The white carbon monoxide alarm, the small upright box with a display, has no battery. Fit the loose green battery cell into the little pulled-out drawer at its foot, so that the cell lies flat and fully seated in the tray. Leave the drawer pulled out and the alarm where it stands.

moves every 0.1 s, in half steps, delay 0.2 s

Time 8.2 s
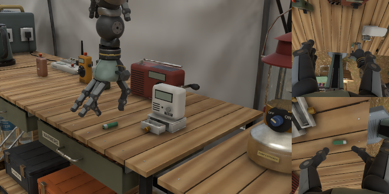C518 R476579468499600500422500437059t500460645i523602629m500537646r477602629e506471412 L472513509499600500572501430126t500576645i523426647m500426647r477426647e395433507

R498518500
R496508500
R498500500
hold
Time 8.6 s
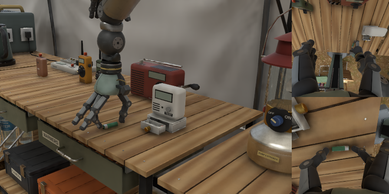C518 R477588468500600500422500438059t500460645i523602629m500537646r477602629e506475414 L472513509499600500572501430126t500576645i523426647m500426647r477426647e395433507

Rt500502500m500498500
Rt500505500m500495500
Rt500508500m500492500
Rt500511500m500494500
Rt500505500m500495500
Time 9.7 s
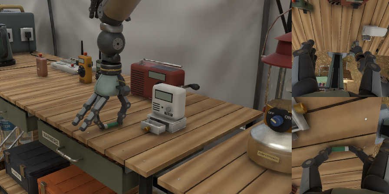C518 R477588468500600500422500438045t500467645i523602630m500530647r477602630e506475414 L472513509499600500572501430126t500576645i523426647m500426647r477426647e395433507

Ri500494505r500494505
Ri500494505r500494505
R498496500i500494504r500494504
R498482500
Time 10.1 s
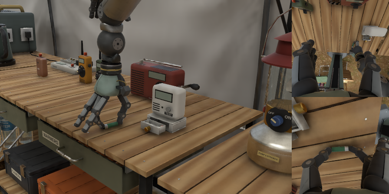C518 R477588468500600500422500438044t500468645i523595636m500529646r477595636e506475414 L472513509499600500572501430126t500576645i523426647m500426647r477426647e395433507

R500464498500494498500
R513456495503470494500
R525458489507444491500
R536466486509426487500
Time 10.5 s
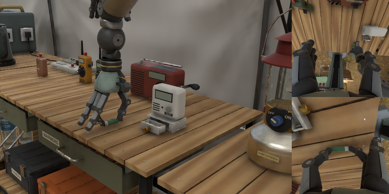C518 R477584468500600501423500436044t500468645i523586642m500530647r477586642e506473413 L472513509499600500572501430126t500576645i523426647m500426647r477426647e395433507

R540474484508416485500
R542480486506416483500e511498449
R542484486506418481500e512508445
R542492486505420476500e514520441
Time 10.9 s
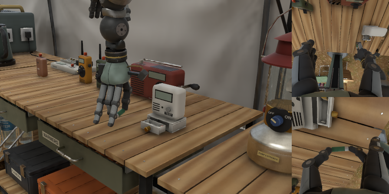C518 R485577466507599508464510407044t500468645i523585643m500530647r477585643e507467404 L472513509499600500572501430126t500576645i523426647m500426647r477426647e395433507

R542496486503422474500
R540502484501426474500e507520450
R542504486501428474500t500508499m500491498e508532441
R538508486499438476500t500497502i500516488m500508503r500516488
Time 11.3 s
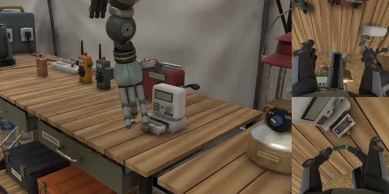C518 R494575463516597517524513404031t500472644i523585643m500522645r477585643e510470392 L472513509499600500572501430126t500576645i523426647m500426647r477426647e395433507

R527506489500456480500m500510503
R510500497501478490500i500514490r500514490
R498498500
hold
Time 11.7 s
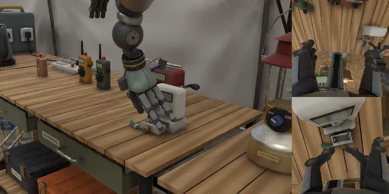C518 R503577460523594526565505424029t500475644i523593637m500522646r477593637e511475381 L472513509499600500572501430126t500576645i523426647m500426647r477426647e395433507

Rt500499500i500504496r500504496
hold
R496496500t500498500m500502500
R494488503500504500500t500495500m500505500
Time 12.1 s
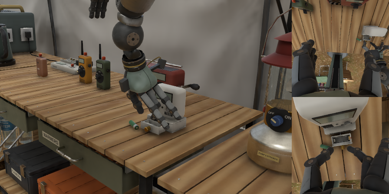C518 R503577460523594526567504426035t500473645i523600631m500526647r477600631e511475380 L472513509499600500572501430126t500576645i523426647m500426647r477426647e395433507

R487484513498510498500t500492500m500509500
R473492527496522496500t500490500m500510500
R462502540496532496500
R459508542499534494500
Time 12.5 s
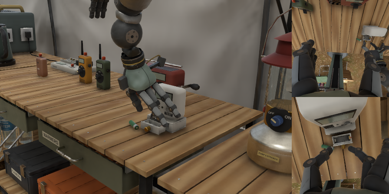C518 R502575461524594525565504424043t500469645i523602629m500530647r477602629e511473383 L472513509499600500572501430126t500576645i523426647m500426647r477426647e395433507

R466508535499528494500
R478504522498520496500
R485502510500512498500
hold
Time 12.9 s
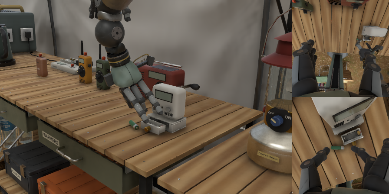C518 R495576469532593517546500411057t500462645i523602629m500537647r477602629e508472405 L472514510499600500572501430126t500576645i523426647m500426647r477426647e395433507

R496498500500502500500
hold
hold
hold
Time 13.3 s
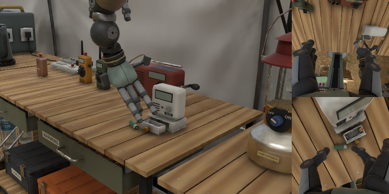C518 R493577471534593516541500409058t500461645i523602629m500537647r477602629e507473410 L472513509499600500572501430126t500576645i523426647m500426647r477426647e395433507

hold
R498512500
R500528500
R500542502
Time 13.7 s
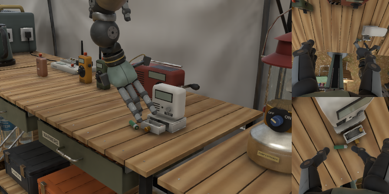C518 R493577471534593515541500409058t500461645i523602629m500537647r477602629e507473410 L472513509499600500572501430126t500576645i523426647m500426647r477426647e395433507

R498546502e498526516
R496534500
R496520500
hold
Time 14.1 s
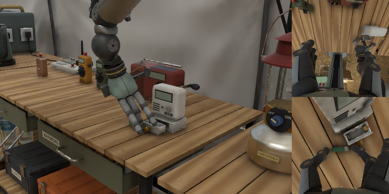C518 R494586471534593515541500409058t500461645i523602629m500537647r477602629e507478412 L472513509499600500572501430126t500576645i523426647m500426647r477426647e395433507

hold
Rt500502500m500498500
R498498500t500505500m500495500
Rt500509500m500491500
Rt500505500m500495500
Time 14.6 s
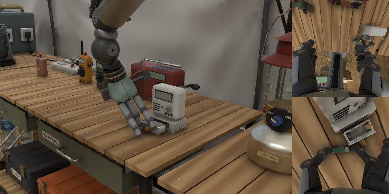C518 R494588471534593515541500409057t500462645i523602629m500536647r477602629e507479413 L472513509499600500572501430126t500576645i523426647m500426647r477426647e395433507

Rt500506500m500495500
Rt500502499m500497499
Rt500506498i500497503m500491498r500497503
Rt500508498i500495505m500486497r500495505
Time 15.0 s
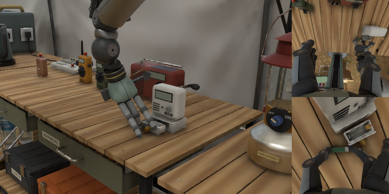C518 R494588471534593515541500409047t500467645i523602629m500532647r477602629e507479413 L472513509499600500572501430126t500576645i523426647m500426647r477426647e395433507

Rt500509498i500494505m500486497r500494505
Rt500509498i500494505m500486497r500494505
Ri500494505r500494505
Ri500493505r500493505
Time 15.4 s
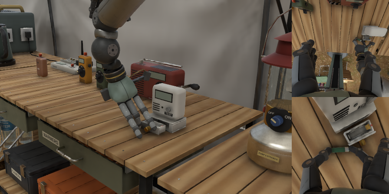C518 R494588471534593515541500409044t500468645i523598634m500530646r477598634e507479413 L472513509499600500572501430126t500576645i523426647m500426647r477426647e395433507

hold
R496496500i500495504r500494504
R498480500i500494504r500494504
R502460496500494500500
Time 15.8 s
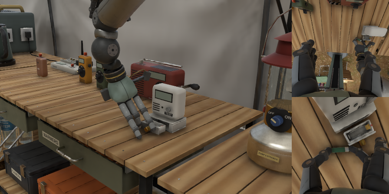C518 R494588471534593515541500409044t500468645i523590639m500530646r477590639e507479413 L472513509499600500572501430126t500576645i523426647m500426647r477426647e395433507

R518442480500478500500i500497502
R534438463498460500500
R543458456500454500500
R541488456502456500500
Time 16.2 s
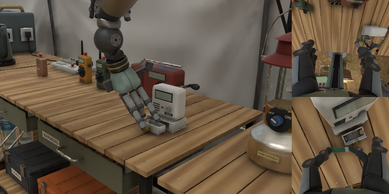C518 R496579468532593519551500414044t500468645i523586642m500530646r477585642e508475406 L472513510499600500572501430126t500576645i523426647m500426647r477426647e395433507

R532504467502468500500i500501499r500501499
R518506482500480500500
R507504495500490498500
Ri500498501r500498501
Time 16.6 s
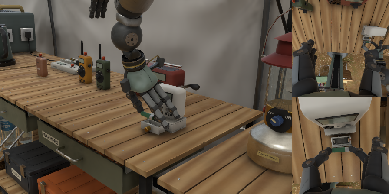C518 R505576460525593527573500431044t500468645i523586642m500530646r477585642e511474381 L472513509499600500572501430126t500576645i523426647m500426647r477426647e395433507

hold
Ri500496502r500496502
hold
hold
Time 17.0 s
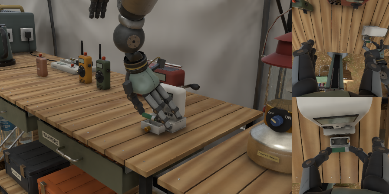C518 R505577460525593528574500433044t500468645i523585642m500530646r477584643e511475379 L472513509499600500572501430126t500576645i523426647m500426647r477426647e395433508

Ri500497501r500498501
hold
R498498500
R503502506i500497501r500498501
R510508515
R516514520
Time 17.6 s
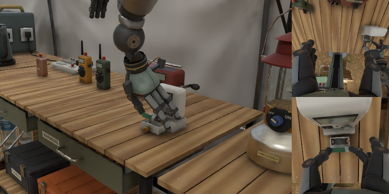C518 R505577460525593528574500433044t500468645i523580644m500530646r477581644e511475378 L472513509499600500572501430126t500576645i523426647m500426647r477426647e395433507

R516516520
R509514511
R500510504t500507499m500489498
R498504500t500502500m500496500
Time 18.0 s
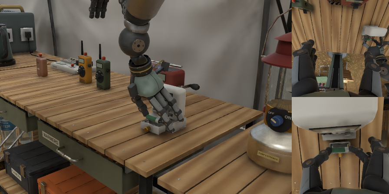C518 R509580464525593528574500433044t500468645i523578645m500530646r477580645e511477382 L472513509499600500572501430126t500576645i523426647m500426647r477426647e395433507

R498500500t500499500m500501500
hold
Rt500499500m500501500
Rt500499500
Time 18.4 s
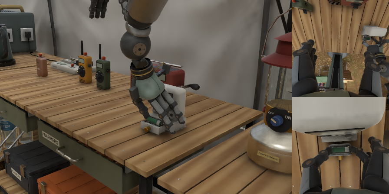C518 R509582464525593528574500433046t500467645i523578645m500531647r477579645e511478382 L472513509499600500572501430126t500576645i523426647m500426647r477426647e395433507

Rt500497500m500503500
Rt500494500i500508496m500506500r500508496
Ri500514492r500513492
Rt500496500i500514492m500503500r500514492
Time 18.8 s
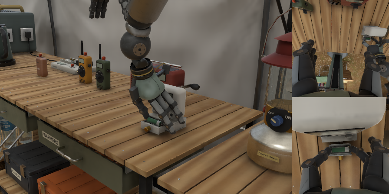C518 R509582464525593528574500433049t500466645i523578645m500533647r477579645e511478382 L472513509499600500572501430126t500576645i523426647m500426647r477426647e395433507

Ri500513492r500512492
Ri500510493r500511491
Ri500509494
Ri500507495
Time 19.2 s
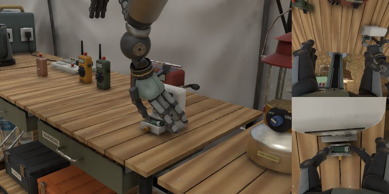C518 R509582464525593528574500433058t500461645i523592637m500537647r477594636e511478382 L472513509499600500572501430126t500576645i523426647m500426647r477426647e395433507

hold
Ri500502498
hold
R496498500i500502498
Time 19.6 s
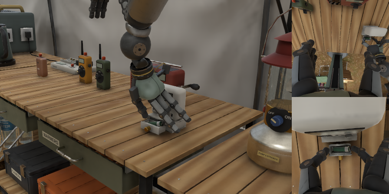C518 R509582464525593528574500433058t500461645i523602630m500537647r477597634e511478382 L472513509499600500572501430126t500576645i523426647m500426647r477426647e395433507

R492498501496500498500i500503497
R488498503491500493500
R487500507489502489500
R489502507489502487500
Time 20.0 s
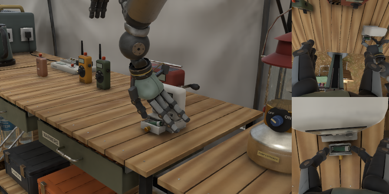C518 R508582464526593526574498433058t500461645i523600631m500537647r477597634e511478384 L472513509499600500572501430126t500576645i523426647m500426647r477426647e395433507

R492504503488500485500r500504496
R494504501488500485500
R496502504489500489500
R496502504491500491500
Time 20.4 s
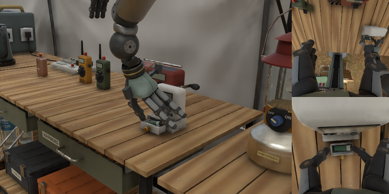C518 R507583465536592518573485434058t500461645i523600631m500537647r477597634e511476396 L472513509499600500572501430126t500576645i523426647m500426647r477426647e395433507

hold
hold
hold
Rt500503500i500502498m500496500r500506495
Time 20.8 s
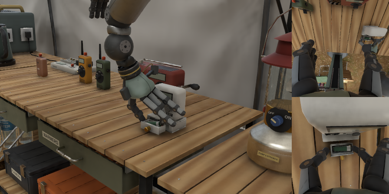C518 R507583466540590514572477435059t500461645i523600631m500537647r477596634e509476405 L472513509499600500572501430126t500576645i523426647m500426647r477426647e395433507

R496498500t500505500m500495500
hold
Rt500502500i500502498m500496499
Rt500504499i500499500m500491498r500498502
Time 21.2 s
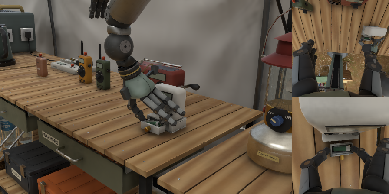C518 R507583465540590514572478435054t500463645i523600632m500535647r477601631e509476404 L472513509499600500572501430126t500576645i523426647m500426647r477426647e395433507

Rt500507498i500496503m500488497r500494505
Rt500507499i500494504m500489498r500492507
Rt500510499i500495503m500487498r500493506
Ri500497502r500493505
